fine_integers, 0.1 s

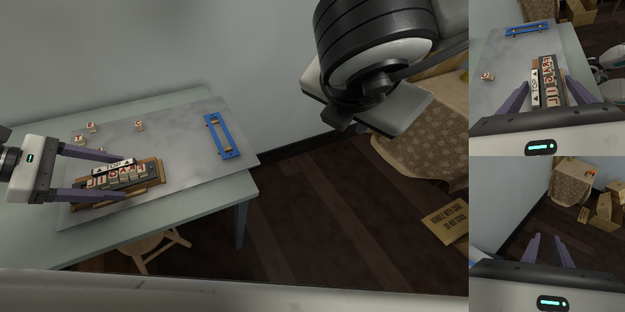R 420 -200 195, 48 -47 -74, -70 -72 0, 35. L 360 298 42, 30 -64 -71, -91 -42 0, 96. Base. Camera 143 4 442, 59 3 -80, 5 -100 0
42037,-20000,19518,25056,-10137,9682,3472,35982,29831,4192,21647,-13944,9011,9644,0,0,0

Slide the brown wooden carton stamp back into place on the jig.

42038,-19995,19513,25055,-10136,9681,3472,35995,29804,4195,21653,-13945,9012,5644,3,0,2
